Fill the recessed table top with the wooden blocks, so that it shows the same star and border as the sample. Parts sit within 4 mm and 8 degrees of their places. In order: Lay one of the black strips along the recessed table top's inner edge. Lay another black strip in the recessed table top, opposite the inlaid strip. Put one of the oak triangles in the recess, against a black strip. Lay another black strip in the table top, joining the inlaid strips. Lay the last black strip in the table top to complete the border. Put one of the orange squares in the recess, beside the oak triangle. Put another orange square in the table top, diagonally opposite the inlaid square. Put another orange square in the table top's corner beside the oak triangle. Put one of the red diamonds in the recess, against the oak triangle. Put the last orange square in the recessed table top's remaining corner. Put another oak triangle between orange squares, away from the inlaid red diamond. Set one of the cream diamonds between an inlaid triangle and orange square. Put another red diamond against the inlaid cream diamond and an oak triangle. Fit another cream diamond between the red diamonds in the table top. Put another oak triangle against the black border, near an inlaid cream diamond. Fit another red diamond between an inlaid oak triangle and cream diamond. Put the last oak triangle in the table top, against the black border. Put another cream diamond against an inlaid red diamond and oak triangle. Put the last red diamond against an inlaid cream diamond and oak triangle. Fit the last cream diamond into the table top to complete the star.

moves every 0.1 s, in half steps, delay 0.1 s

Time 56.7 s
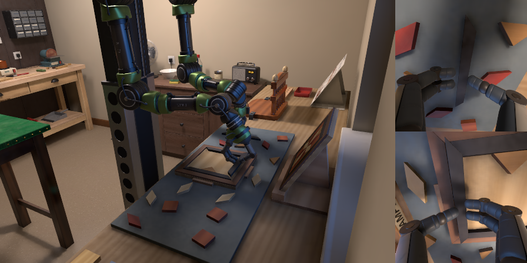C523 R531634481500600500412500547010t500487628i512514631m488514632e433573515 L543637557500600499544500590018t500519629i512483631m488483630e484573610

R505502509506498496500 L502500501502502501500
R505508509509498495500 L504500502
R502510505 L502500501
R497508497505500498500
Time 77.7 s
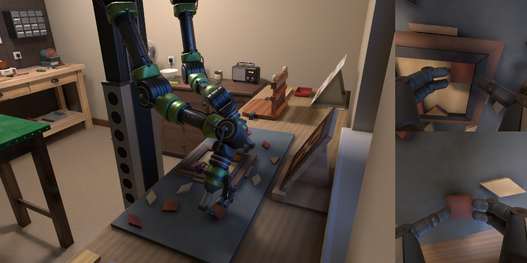C523 R508637418500600500566500575034t500475629i512525631m488525630e457565490 L531633497500600499589500454042t500530629i512471631m488471631e490569588

R515460596500488500500 L485492561500466500500t500496501
R522476621500486500500 L480496576500458500500t500498499i500502499m500502499
R525488635500484500500 L479498585500452500500t500499500i500501500
R525496639500482500500 L479498589500450500500m500501500
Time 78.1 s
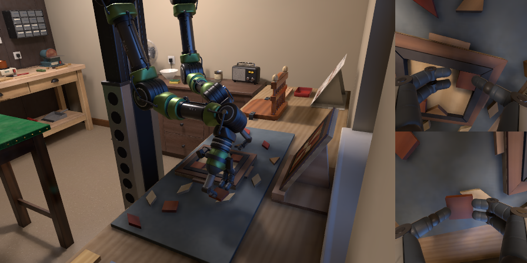C523 R510630432500600499562500579034t500475629i512525631m488525631e452568498 L529631505500600499595500470033t500526630i512476631m488476631e488571594

R525500639502482501500 L479500589502448501500
R525502635502482501500 L479500589502448501500m500500501
R523504625502484501500 L477500588502448501500
R518510606500486500500 L479502585503452499500
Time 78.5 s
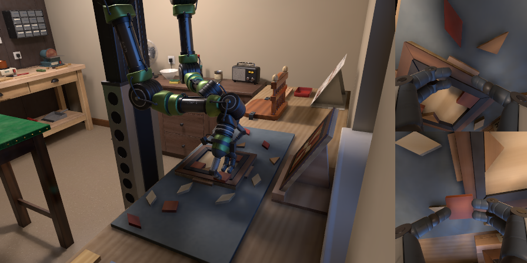C523 R515629455500600499553501585034t500475629i512525631m488525631e447571508 L525631520500600499600500499032t500525630i512476631m488476631e485572604

R514516584503490499500 L479504578503454499500
R510518559503492499500 L482512566502462501500
R506518537 L486520553500470500500
R502514520 L491524537500478500500
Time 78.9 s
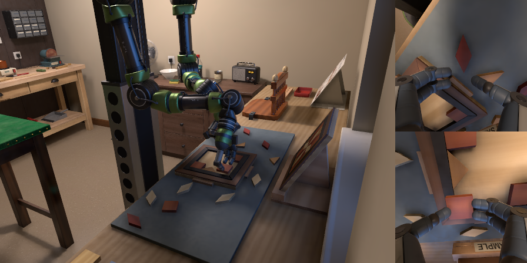C523 R518632470500600499547501588034t500475629i512525631m488525631e444571511 L522632533500600499597500525032t500525630i512476631m488476631e482573612

R502510512 L494522524500486500500
L496518514
L497510507502496501500
hold
